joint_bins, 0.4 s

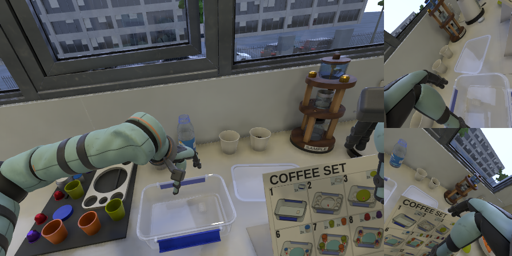R joints 129 67 -72 120 126 -111 119, 456 -97 1109, 0 0 -100, 100 0 0, 81, tips 13 -10 103, 18 89 104, 3 90 105. L joints 70 74 -39 128 95 -98 86, 502 199 950, 0 0 -100, -98 20 0, 81, tips 13 10 103, 18 -89 104, 3 -90 105. Torso joints 160. Base. Camera 209 36 1295, 78 36 -51, 37 -92 -9

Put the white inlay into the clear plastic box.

128 128 128 128 128 128 128 255 128 128 128 128 128 128 128 128 128 95 156 138 120 107 152 126 177 128 114 129 128 141 129 128 142 128 128 128 128 128
